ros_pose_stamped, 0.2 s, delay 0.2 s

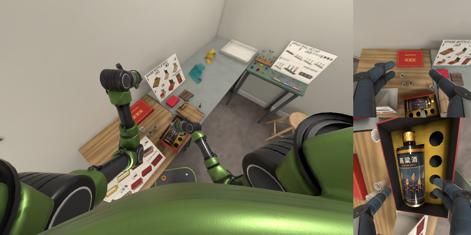R 446 -51 927, 17 20 -97, -63 -73 -26, 87, tips 0 -53 145, 12 51 146, -12 51 146. L 576 179 1297, 45 35 -82, 61 -80 0, 70, tips 0 44 145, 12 -43 146, -12 -42 147. Base. Camera 98 -9 1783, 47 -6 -88, -13 -99 0
right_pose: {position: {x: 0.4461, y: -0.0513, z: 0.9272}, orientation: {x: -0.930, y: 0.344, z: -0.045, w: 0.122}}
right_gripper: {position: 0.0867}
right_thumb: {thumb_x: 0.0000, thumb_y: -0.0526, thumb_z: 0.1454}
right_index: {index_x: 0.0115, index_y: 0.0512, index_z: 0.1464}
right_middle: {middle_x: -0.0115, middle_y: 0.0512, middle_z: 0.1463}
left_pose: {position: {x: 0.5762, y: 0.1786, z: 1.2967}, orientation: {x: -0.904, y: -0.305, z: -0.283, w: 0.096}}
left_gripper: {position: 0.0696}
left_thumb: {thumb_x: 0.0000, thumb_y: 0.0440, thumb_z: 0.1454}
left_index: {index_x: 0.0115, index_y: -0.0430, index_z: 0.1465}
left_middle: {middle_x: -0.0115, middle_y: -0.0424, middle_z: 0.1467}
base: {forward: 0.0000, left: 0.0000, turn_left: 0.000}

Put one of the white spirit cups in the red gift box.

right_pose: {position: {x: 0.4465, y: -0.0566, z: 0.9336}, orientation: {x: -0.930, y: 0.344, z: -0.043, w: 0.120}}
right_gripper: {position: 0.0868}
right_thumb: {thumb_x: 0.0000, thumb_y: -0.0519, thumb_z: 0.1453}
right_index: {index_x: 0.0115, index_y: 0.0518, index_z: 0.1464}
right_middle: {middle_x: -0.0115, middle_y: 0.0518, middle_z: 0.1463}
left_pose: {position: {x: 0.5759, y: 0.1784, z: 1.2969}, orientation: {x: -0.904, y: -0.305, z: -0.283, w: 0.096}}
left_gripper: {position: 0.0704}
left_thumb: {thumb_x: 0.0000, thumb_y: 0.0440, thumb_z: 0.1453}
left_index: {index_x: 0.0115, index_y: -0.0431, index_z: 0.1464}
left_middle: {middle_x: -0.0115, middle_y: -0.0428, middle_z: 0.1468}
base: {forward: 0.0000, left: -0.0001, turn_left: -0.001}
